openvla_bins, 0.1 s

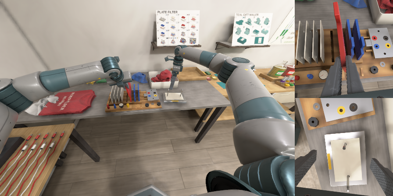R 203 -117 821, -9 77 63, 26 -59 76, 120. L -145 -77 677, 5 21 98, 98 -20 -1, 10. Base. Head -18 41. Camera 608, 0 -75 -66

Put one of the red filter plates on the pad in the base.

111 120 122 121 142 150 239 142 124 133 134 141 107 0 128 128 128 128 128
